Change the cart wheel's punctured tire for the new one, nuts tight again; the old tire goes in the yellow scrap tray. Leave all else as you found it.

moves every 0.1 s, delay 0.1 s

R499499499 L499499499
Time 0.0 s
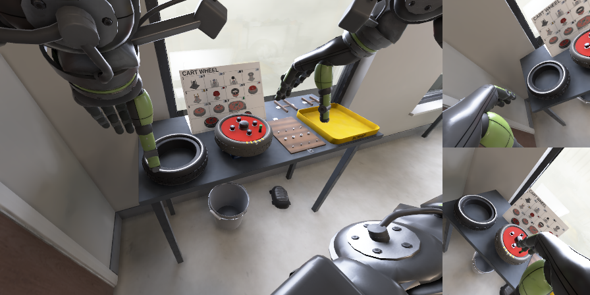C541 R543544341500600501447499585096t515488623i521606624m504606625r487607622l472604602e614533290 L468545308500600500553500415096t515512623i521394624m504394625r487393622l472396602e414496246 E468540

B501498499
B502493498
B504486496
B507479494
B510473492
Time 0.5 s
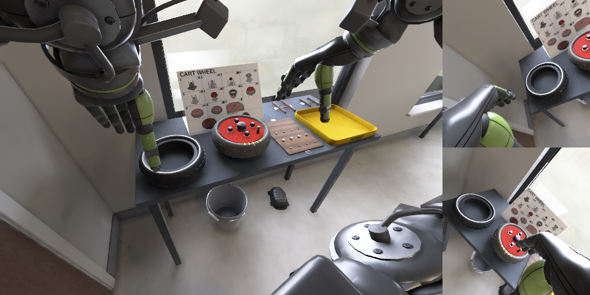C540 R543543341500600501447499585096t515488623i521606624m504606625r487607622l472604602e615534291 L469545309500600500553500415096t515512623i521394624m504394625r487393622l472396602e415496248 E468540

B512467491
B513461489
B514456487
R500499500 B516452486
B517448485
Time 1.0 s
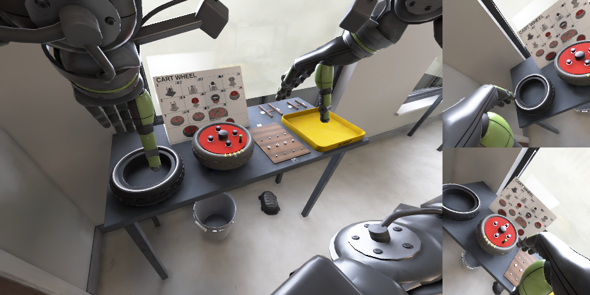C541 R543544341500600501447499585096t515488623i521606624m504606625r487607622l472604602e612534288 L468545309500600500553500415096t515512623i521394624m504394625r487393622l472396602e413496244 E468540

B518444484
B519443483
B519441483
B519441483
B519440483
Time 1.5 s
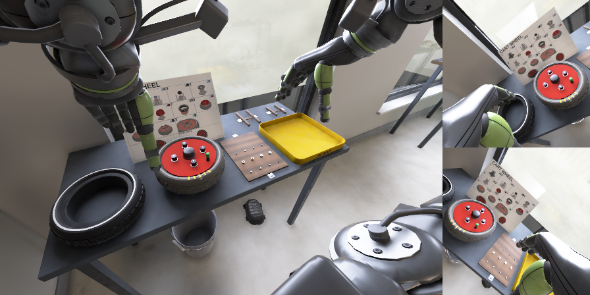C541 R543544341500600500447499585096t515488623i521606624m504606625r487607622l472604602e614534289 L468545308500600500553500415096t515512623i521394624m504394625r487393622l472396602e414496246 E468540

B519441483
B519444484
B518447484
B517449485
B516452486
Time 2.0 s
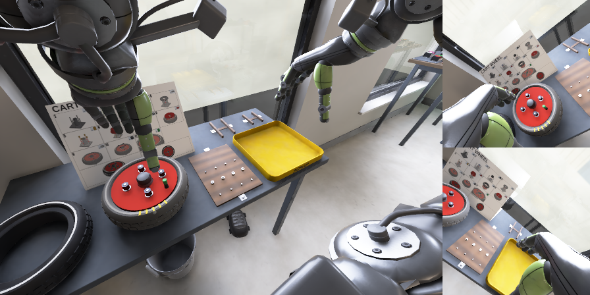C541 R542544341500600500447499585096t515488623i521606624m504606625r487607622l472604602e611533288 L468545308500600500553500415096t515512623i521394624m504394625r487393622l472396602e412496243 E468540

B514457488
B512463489
B511468491
B509474493
B506482495
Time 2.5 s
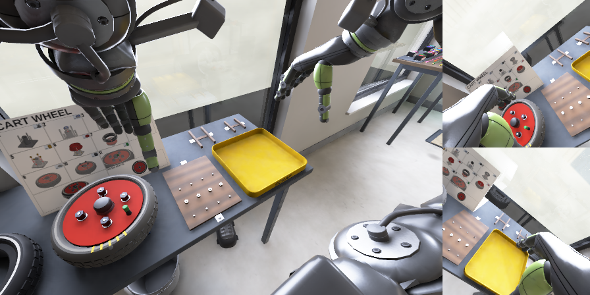C541 R542544340499600500447499585096t515488623i521606624m504606625r487607622l472604602e612533288 L468545308500600500553500415096t515512623i521394624m504394625r487393622l472396602e412496244 E468540

B504488496
hold
hold
hold
hold
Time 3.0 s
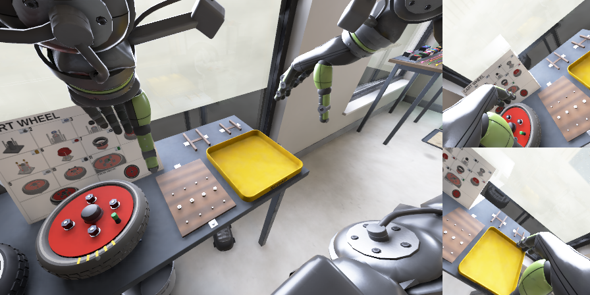C541 R542544340500600501447499585096t515488623i521606624m504606625r487607622l472604602e614533290 L468545308500600500553500415096t515512623i521394624m504394625r487393622l472396602e414496246 E468540

hold
hold
hold
hold
hold
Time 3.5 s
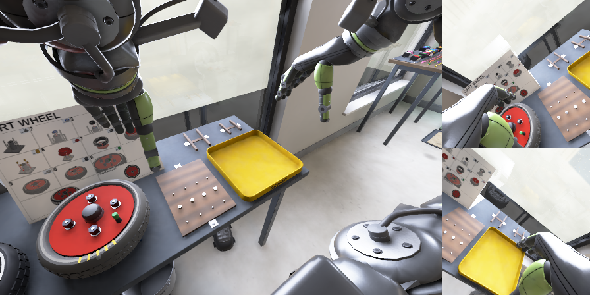C541 R543544341499600500447499585096t515488623i521606624m504606625r487607622l472604602e614533290 L468545308500600500553500415096t515512623i521394624m504394625r487393622l472396602e414496246 E468540

E506501
E527504
E557509
E584514
E594516
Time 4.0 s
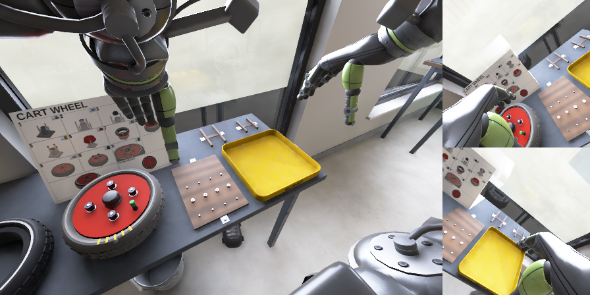C542 R558543334500600501460499592096t515488623i521606624m504606625r487607622l472604602e621533273 L480544312500600500541500409096t515512623i521394624m504394625r487393622l472396602e417495258 E476542

E583514
E554509
hold
hold
hold
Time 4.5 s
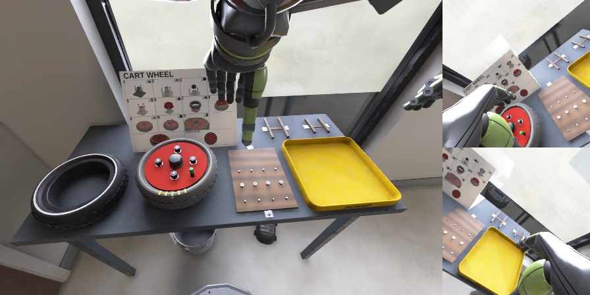C545 R590542308500600501494499600096t515488623i521606624m504606625r487607622l472604602e629532229 L509543315500600500507500400096t515512623i521394624m504394625r487393622l472396602e432494285 E496545

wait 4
Ri499500500m500493500r500499500
Ri497500500m500467494r500480501l501492504
Ri495500500m501445473r501448487l503463506
Ri495500500m502449457r502437457l507439486
Rm502472461r502458447l506447460
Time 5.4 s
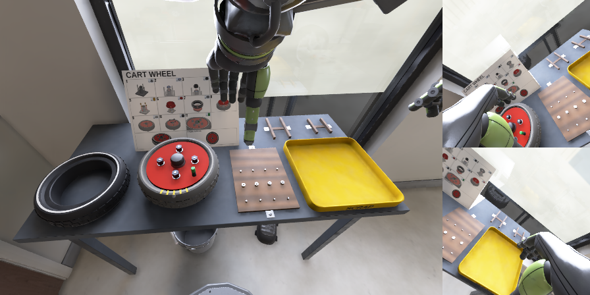C545 R590542308500600501494499600085t515488623i518605624m504571618r488582621l473591608e629532229 L509543314500600500507500400096t515512623i521394624m504394625r487393622l472396602e432494285 E496545

Rm501492478r502486461l505473456
Rm500497492r501499487l501496474
Rm500500494r500500498l500500491
Rr500500498
Rt500502501i500498501l500500498 L497500500
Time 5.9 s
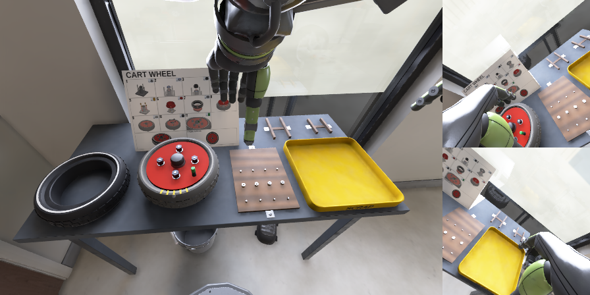C545 R590542308500600501494499600071t515488623i515605624m506543575r490539569l479538563e629532229 L509543314500600500507500400096t515512623i521394624m504394625r487393622l472396602e432494285 E496545

Rl500500498 L487504500500500498500
Rt500505501i500496501r500501498l500501497 L475508501500500496500
Rt500509502i500488503 L462512501500500495500
Rt500506501i500497501 L453515501501500494500
Rt500509502i500490502r500500499 L449516502501500493500
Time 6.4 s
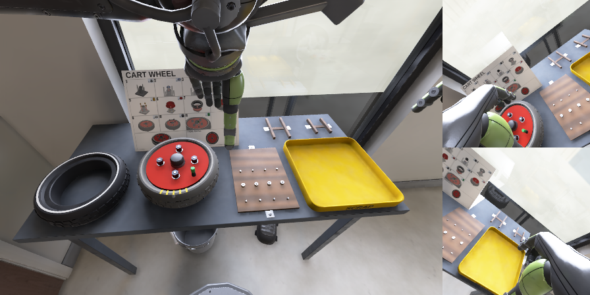C545 R590542308500600501494499600064t515492624i515600625m506544574r490540566l479539560e628532229 L499547315505600500507500400096t515512623i521394624m504394625r487393622l472396602e420498285 E496545

Rt500521503i501478502m500500497r500500497l500500497 L449517502500500493500e443526484
Rt500499499i500499499m500500501r500500501l501500500 L449517501500499494500
Ri500506498m500500501r500500501 L449517501500499494500
Rt500489497 L449517501501500493500
Rt500499499i500501499 L449517501501500493500
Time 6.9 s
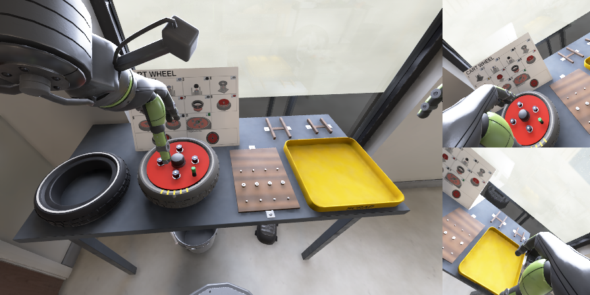C545 R590542308500600501494499600054t515499625i515592626m506544574r490540566l479539559e629532229 L470557316519598502507500400096t515512623i521394624m504394625r487393622l472396602e383519272 E496545

Rt500504500i500497500 L449517502500500493500
Rt500504500i500497500 L448517502500500493500
Rt500504500i500497500 L449517501500499493500
Rt500504500i500497500 L449517502501499493500
Rt500504500i500497500 L449517502501500493500
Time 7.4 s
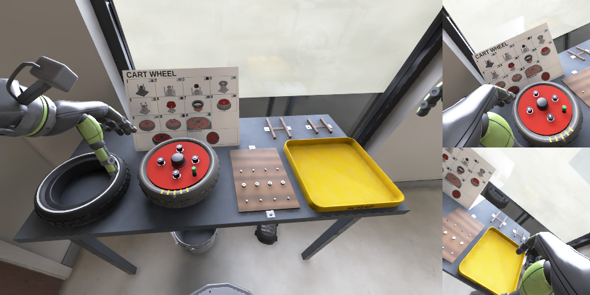C545 R590542308500600501494499600049t515503625i515590626m506544574r490540566l479539560e629532229 L443566318533594502508500400096t515512623i521394624m504394625r487393622l472396602e366542246 E496545

Rt500504500i500497500 L449518502500500494500
Rt500504500i500497500 L449518502500499494500
Rt500509500i500492500 L450517502501499493500
Rt500513499i500487499m500500499r500500499l500500499 L453515502501500494500
Rt500502500i500498500m500499500r500500501l499500500 L459514502501500495500e503511480
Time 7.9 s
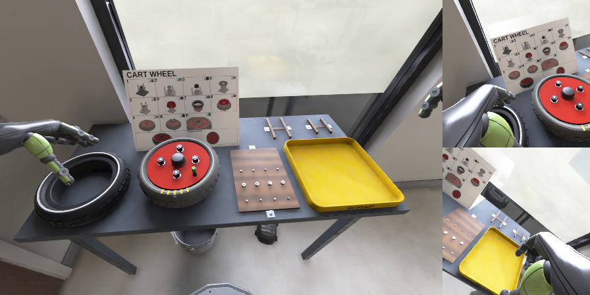C545 R590542308500600501494499600040t515509625i515584626m506544574r490540566l479539560e629532229 L418575319544590504508500400096t515512623i521394624m504394625r487393622l472396602e364552227 E496545

Rt500502500i500497500 L470510502500500496500e502508488
Rt500505499i500492499r499500500 L480506502500500498500e501505494
Rt501522496i502475495m500500497r500500497l501500498 L490503501500500499500
Rt500506499i500493499m500501500r500500499l501500500
Rt499495501i499508501r500500501
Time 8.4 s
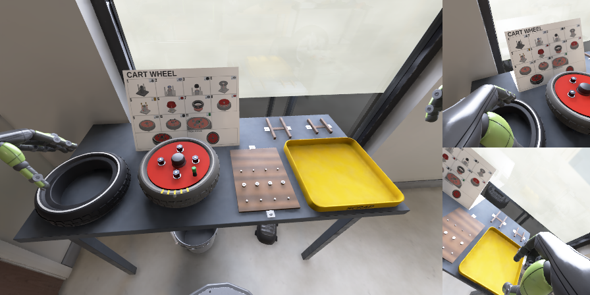C545 R590542308500600501494499600011t516527623i516563623m506543572r490540565l479539558e629532229 L403580320550586504508500400096t515512623i521394624m504394625r487393622l472396602e365556220 E496545

Rt499489502
Rm500500501
hold
L501499501
hold
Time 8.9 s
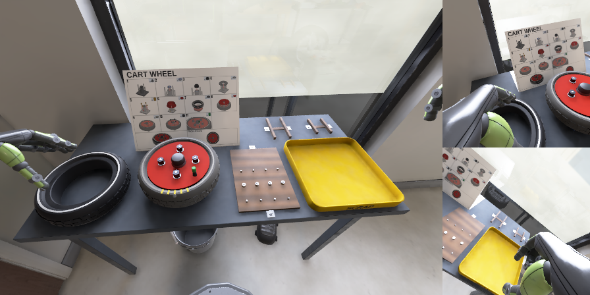C545 R590542308500600501494499600027t515518624i515576625m506544574r490540566l479539559e629532229 L403580320550586504508500400096t515512623i521394624m504394625r487393622l472396602e365556221 E496545

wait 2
L500500501
R501501502500500501500
R501503505
R500506509500499502500e503509510
R499510513499499504500e505514514
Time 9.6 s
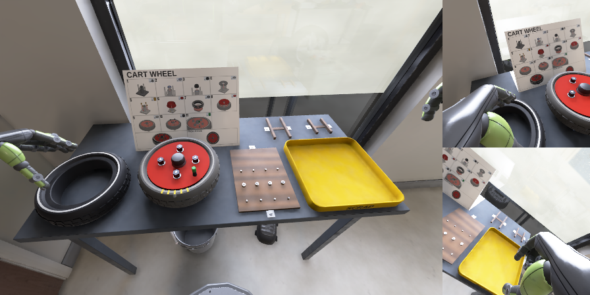C545 R590543310498600501493499600027t515517624i515576625m506544574r490540566l479539559e630534231 L404580320550586504508500400096t515512623i521394624m504394625r487393622l472396602e365556221 E496545

R498512516499499505500e505517518
R496514519500498505500e505521521
R494518522499497505500e504523526
R490520524499497506500e502524529
R485522527499497506500e499526533
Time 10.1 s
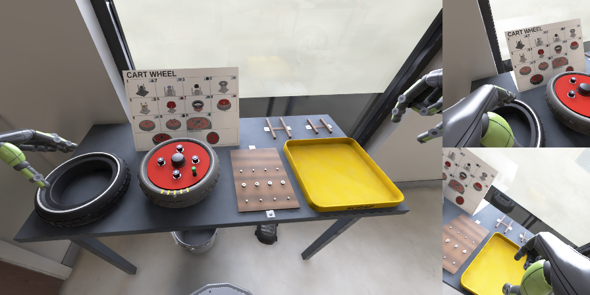C545 R588551319489599499490500599027t515517624i515576625m506544574r490540566l479539559e632543241 L404580320550586504508500400096t515512623i521394624m504394625r487393622l472396602e365556221 E496545

R481524529498496505500e497529537
R475525530498495505500e493527541
R468526530498494505500e489526541
R461526530498493504500e485526543
R455525528498492502500e480524545
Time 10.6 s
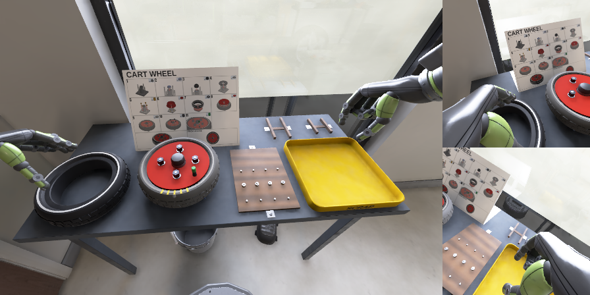C545 R574565335479598493480503598027t515517624i515576625m506544574r490540566l479539559e629558262 L404580320550587504508500400096t515512623i521394624m504394625r487393622l472396602e365556220 E496545

R450524526499492501500
R444523523499491501500
R440520518500490500500
R437517514501490498500
R436514509502490497500e461508538
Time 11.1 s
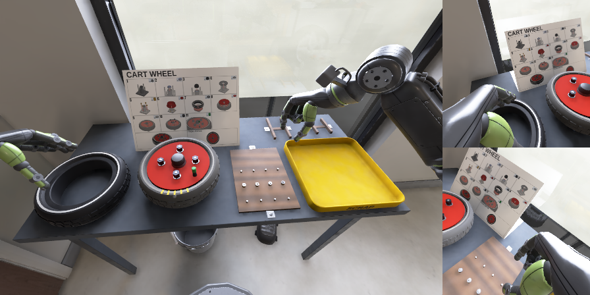C545 R544578348480597487463505593027t515517624i515576625m506544574r490540566l479539559e614570287 L404580320550587504508500400096t515512623i521394624m504394625r487393622l472396602e365556220 E496545

R436513505503490497500e460504534
R437511500503490497500e459503530
R439508496504490496500
R443506493505490496500
R448505491505491496500
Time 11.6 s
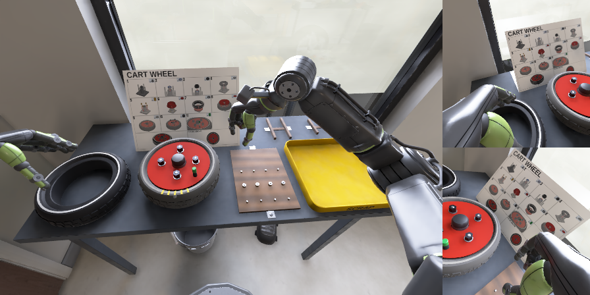C545 R507586349491599489445504583027t515517624i515576625m506544574r490540566l479539559e587573308 L404580320550586504508500400096t515512623i521394624m504394625r487393622l472396602e366556220 E496545

R454503489505492497500
R459502488505493497500
R465501489505494497500
R472501490505495498500e478494507
R479501491504496498500
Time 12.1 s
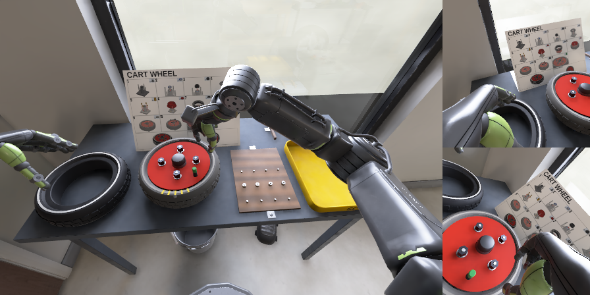C545 R486587344498600496435502576027t515517624i515576625m506544574r490540566l479539559e572572314 L404580320550586504508500400096t515512623i521394624m504394625r487393622l472396602e366556220 E496545

R485500492503497499500
R491499495501498500500
R497499498500499500500
hold
hold
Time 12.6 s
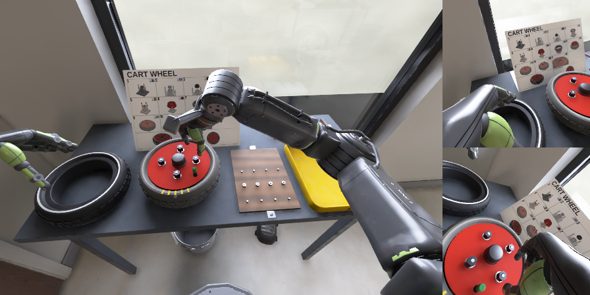C545 R480588342500600500432500574027t515517624i515576625m506544574r490540566l479539559e566570315 L404580320550586504508500400096t515512623i521394624m504394625r487393622l472396602e366556220 E496545

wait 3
R502498498
hold
hold
R502501499t500503500i500498500
R501504499t501508499i501493499m500500499r500500499
R501507499t502526494i503475494m500500497r500500497l500500498
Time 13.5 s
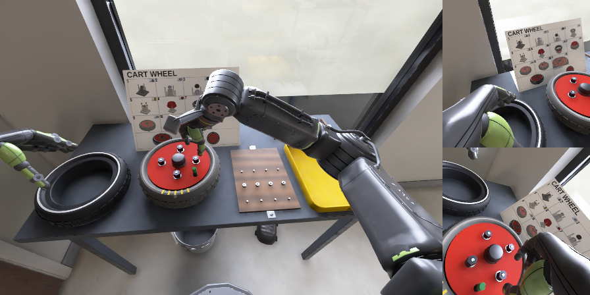C545 R480588342500600500432500574025t515519624i515575625m506544574r490540566l479539559e566571315 L404580320550586504508500400096t515512623i521394624m504394625r487393622l472396602e366556220 E496545

R501509500t500504500i500496500m500500501r501500500l500499500
R501509500t500499501i499501501m500500501r500500501l500500501
R501509500t500503500i500497500m500500501r500500501l501500500
R502509499t503526491i504474490m500500497r500500497l501501498
R502509499t499501501i499499501m500500501r500500501l500500501
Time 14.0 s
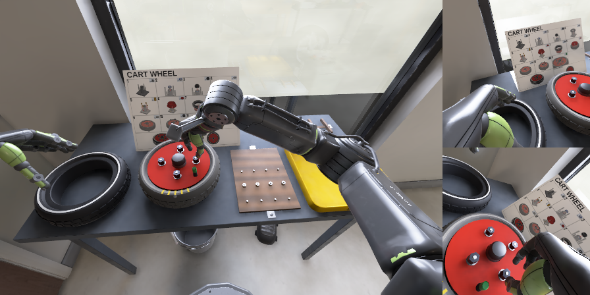C545 R480593342500600500432500574010t516529623i516565624m506544574r490540566l479539559e567573314 L404580320550586504508500400096t515512623i521394624m504394625r487393622l472396602e366556220 E496545

R501507499t501509498i500493498m500500499r500500499l499500500
R501506500t500504499i499497499m500500497r500500498l500500498
R501506500t501503499i500497499m500500498r500500498l501500498
R501506499t499492502i498507502m500500501r500500501l501500500
R501506499t499487503i498512503l500500502
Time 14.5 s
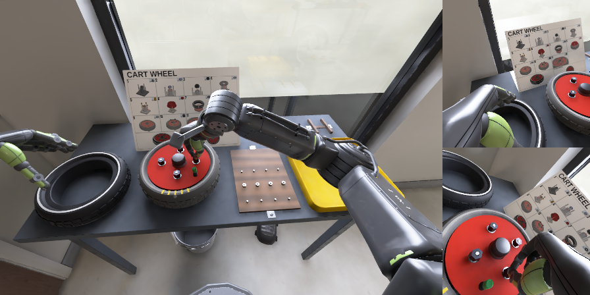C545 R480597343500600500432500574000t516541621i517553622m506544571r490540563l479539557e568576313 L404580320550586504508500400096t515512623i521394624m504394625r487393622l472396602e366556220 E496545

R503509499t499487503i498513503m500500502r500500502
R511509500i498515504m500500502 L501499500
R516509500i497517505l500500501
R506510493t500499500i497516504
R490510486
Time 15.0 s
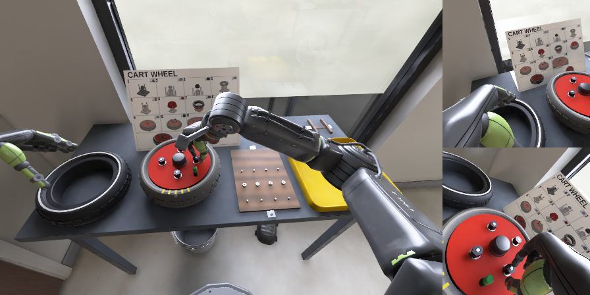C545 R484598343499600501432499574013t515528624i515569626m506544574r490540566l479539559e571578313 L404580320550586504508500400096t515512623i521394624m504394625r487393622l472396602e366556221 E496545

R479501494i499501500
R484498508i500495499
R501498518i501493499
R518498519i501493499
R524499507t499502500
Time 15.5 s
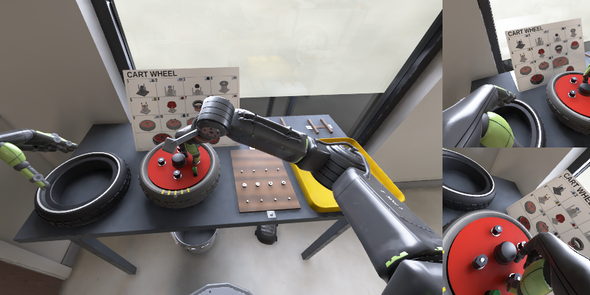C545 R479600344500600499432501573017t518524625i515569626m506543574r490540566l478539560e568577313 L404580320550586504508500400096t515512623i521394624m504394625r487393622l472396602e366556221 E496545

R520499492t496506499
R501499479t499502500
R484498478
R477499491500499500500
R483499507i501493499
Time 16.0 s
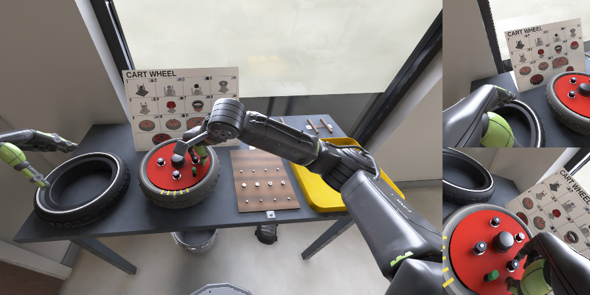C545 R479600339500600500432500574013t515528624i515568626m506544574r490540566l478539560e566578312 L404580320550586504508500400096t515512623i521394624m504394625r487393622l472396602e366556220 E496545

R502499519i500498500e499492503
R517499520e513495500
R523499507i500502500
R519499491t497506499
R501498479t500502500
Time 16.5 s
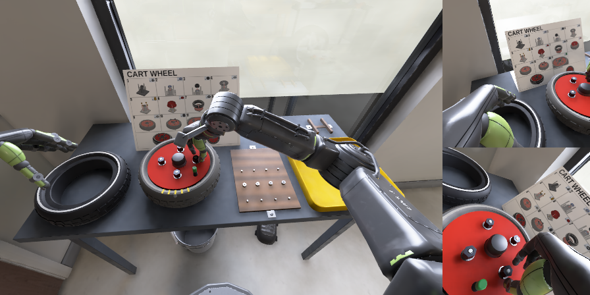C545 R483600345500600500432500573012t515527625i515565625m506544575r490540566l478539560e571577312 L404580320550586504508500400096t515512623i521394624m504394625r487393622l472396602e366556220 E496545

R484498478
R477499491
R483499508i501493499
R502498520i500498500
R517499520
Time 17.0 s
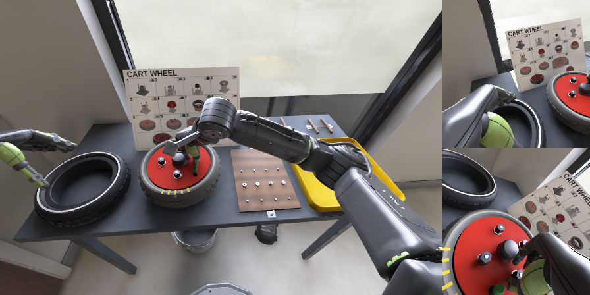C545 R477599342500600500432500573010t515528625i516563625m506544574r490540566l478539560e566577314 L404580320550586504508500400096t515512623i521394624m504394625r487393622l472396602e366556221 E496545

R524499507t497501499
R519499491t496505498i500501500
R501499479t499502499
R484499479
R476499490
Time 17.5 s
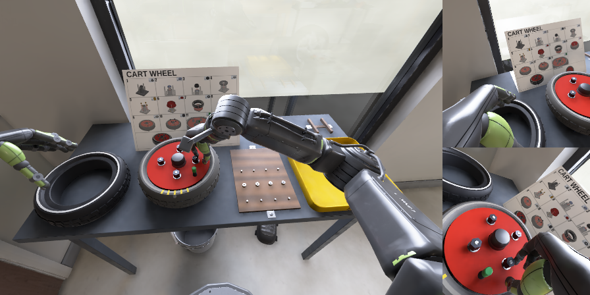C545 R482599341500600500432500574014t515528624i514572626m506544575r490540566l478539560e568578312 L404580320550587504508500400096t515512623i521394624m504394625r487393622l472396602e365556220 E496545

R483499507i501493499
R502499519i500498500
R517499520i499503501
R524499508
R519499492e518499496
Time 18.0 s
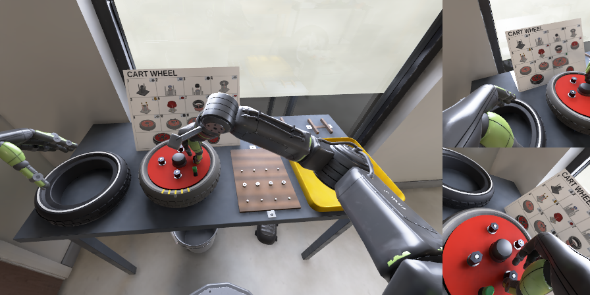C545 R481599346500600500432500573014t516525625i515565626m506544575r490540566l478539560e570577313 L404580320550586504508500400096t515512623i521394624m504394625r487393622l472396602e366556221 E496545

R501499479
R484499478
R476499490
R483499507i501494498
R502498519i501498499
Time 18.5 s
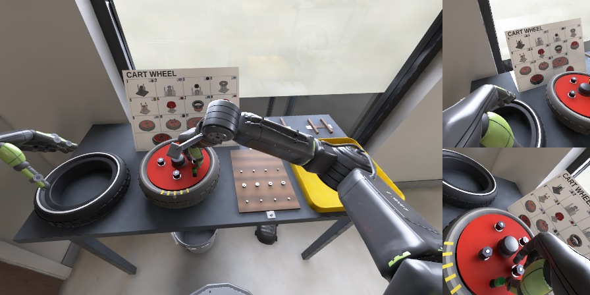C545 R478600339500600500432500573012t515528624i515567626m506544575r490540566l478539560e566577313 L404580320550586504508500400096t515512623i521394624m504394625r487393622l472396602e366556220 E496545

R518499520
R524499508t498500500i500502501
R519499492t495504500
R500499479t499502500
R484499478t500501500
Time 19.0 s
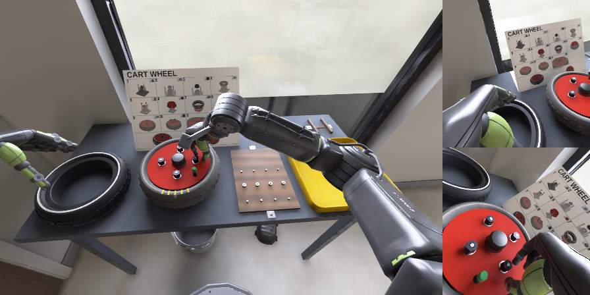C545 R484600344500600500432500573012t515527624i516566625m506544575r490540566l478539560e571577312 L404580320550586504508500400096t515512623i521394624m504394625r487393622l472396602e366556220 E496545

R477499490
R481499506i501493499
R491499509i500498499
R497499503
Rt500499500i499507501
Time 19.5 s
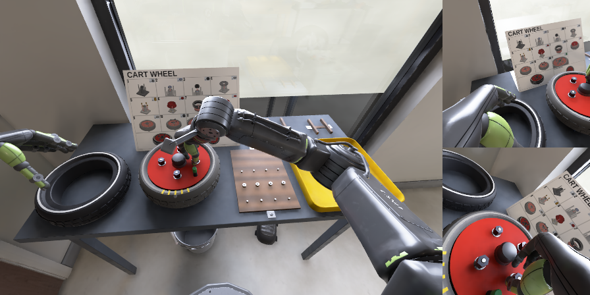C545 R476600342500600500432501574008t515528624i516560624m506544575r490540566l478539560e564577314 L404580320550586504508500400096t515512623i521394624m504394625r487393622l472396602e366556220 E496545

Ri499508502
R500499501i498509502
R510499509i499509502
R520499516i499507501
R525499507i501500500
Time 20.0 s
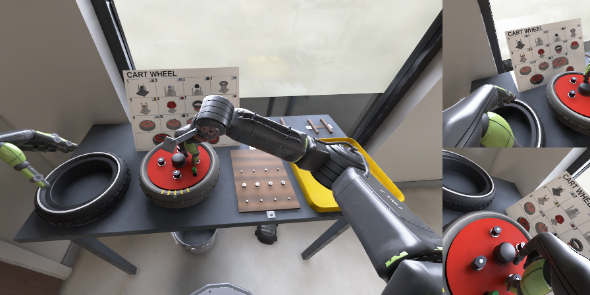C545 R477600343500600500432500573014t517527625i515568626m506544575r490540566l478539560e565577313 L404580320550586504508500400096t515512623i521394624m504394625r487393622l472396602e366556220 E496545

R521499492t495505499i500497499
R502499480
R484499478t500501500
R476499491i501497500e479496506
R482499508i501493499
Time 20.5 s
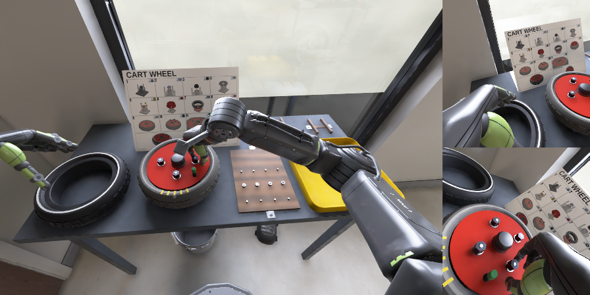C545 R481599339500600500432500574014t514528624i514571626m506544575r490540566l478539560e568578312 L404580320550587504508500400096t515512623i521394624m504394625r487393622l472396602e365556220 E496545

R502498519i500498500
R518498520
R524499507
R520500491t495505499
R501499480
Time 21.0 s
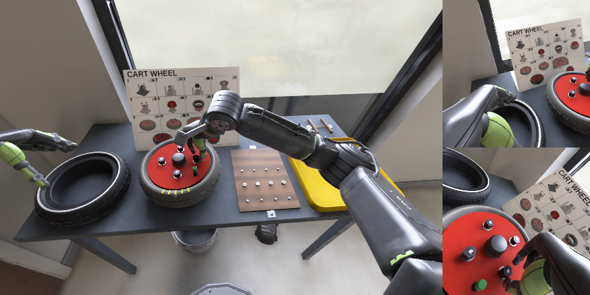C545 R483599345500600500432500573012t515527625i515565625m506544575r490540566l478539560e571577312 L404580320550586504508500400096t515512623i521394624m504394625r487393622l472396602e366556220 E496545

R484498479t500501500
R476499490t501500500
R482499507i501494499
R501498519
R518499520
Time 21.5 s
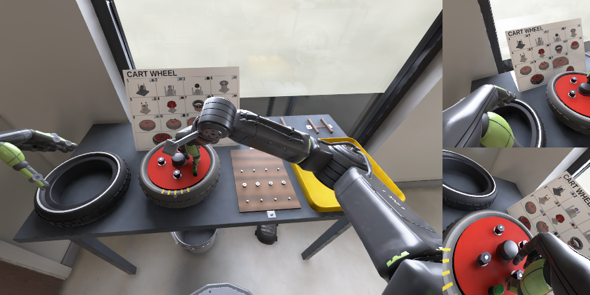C545 R477599342500600500432500573010t515528624i515563625m506544574r490540566l478539560e566577314 L404580320550586504508500400096t515512623i521394624m504394625r487393622l472396602e366556221 E496545

R524500507t498500500
R520499492t494504499i500501500
R501499480
R484499478t500501500
R476499490
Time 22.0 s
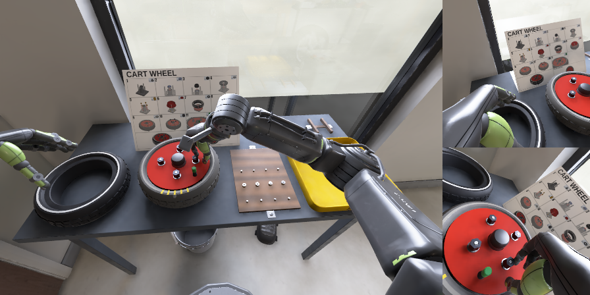C545 R483599342500600500433500574013t514528624i515568626m506544575r490540566l478539560e570577312 L404579320550587504508500400096t515512623i521394624m504394625r487393622l472396602e365556220 E496545

R482499507i501494499
R501499519i500498500e499493502
R518499520
R525499507
R520499492t494504499
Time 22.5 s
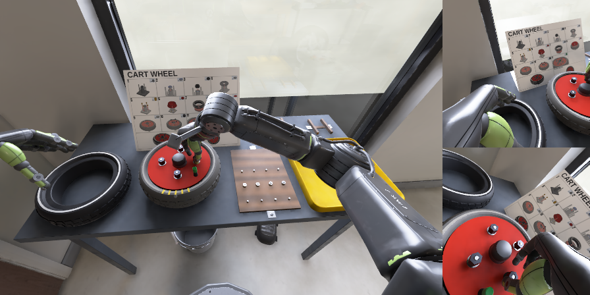C545 R480599345500600500432500573015t520524625i515565625m506544575r490540566l478539560e568576314 L404580320550586504508500400096t515512623i521394624m504394625r487393622l472396602e366556221 E496545

R500499480
R484499479t500501500
R477499490
R483499507i501494499
R501498519i500498500
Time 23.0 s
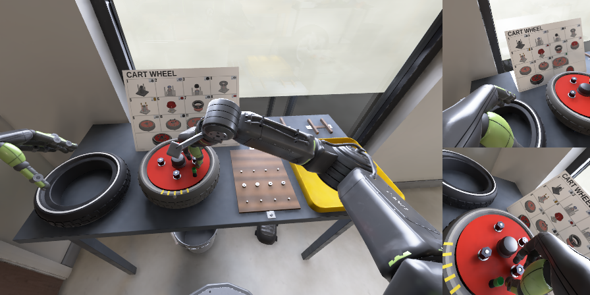C545 R478599339500600500432500573012t515528625i515567626m506544575r490540566l478539560e567577313 L404580320550586504508500400096t515512623i521394624m504394625r487393622l472396602e366556220 E496545

R518499520i500502500
R524499507
R520500492t494504499
R501499479
R484498478
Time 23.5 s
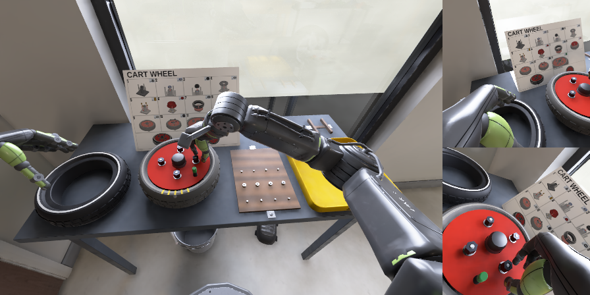C545 R484599343500600500432500574012t515528625i515566625m506544575r490540566l478539560e571577312 L404580320550587504508500400096t515512623i521394624m504394625r487393622l472396602e365556220 E496545

R476499490
R483499508i501494499
R502499519i500498500
R518499520
R524499507t498501500
